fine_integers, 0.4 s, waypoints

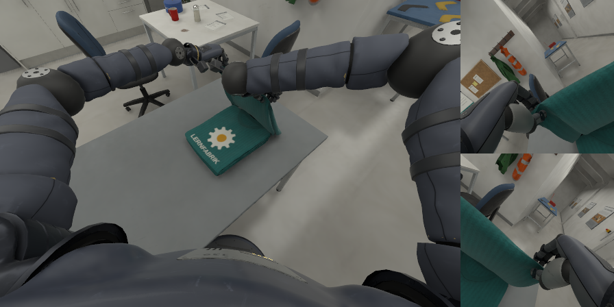R 606 -33 1095, 25 -17 -95, 78 -55 30, 3, tips 14 40 123, 21 59 126, 4 58 125, -12 55 123, -27 54 109. L 755 136 1094, 37 -28 -89, -70 54 -46, 1, tips 22 -45 122, 19 -63 127, 4 -57 125, -13 -53 122, -27 -55 110. Base. Head 8 57. Camera 120 10 1479, 53 8 -84, 15 -99 0
60604,-3275,109466,25398,13207,2078,322,1355,4025,12300,2088,5881,12573,403,5812,12529,-1237,5453,12303,-2749,5398,10908,75478,13554,109419,-12671,25630,-6270,58,2235,-4458,12230,1920,-6305,12651,417,-5726,12459,-1284,-5263,12162,-2747,-5494,10959,0,0,0,1476,10008

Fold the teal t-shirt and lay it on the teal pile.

58548,-1510,106981,25234,13276,2114,0,1846,6763,10968,2034,3970,11762,462,4953,12134,-1276,5241,12145,-2708,5466,10907,73490,15385,106971,-12522,25725,-6301,0,1990,-6888,10960,1997,-4069,11786,463,-5081,12173,-1285,-5257,12164,-2742,-5490,10959,5,0,-1,1468,10008
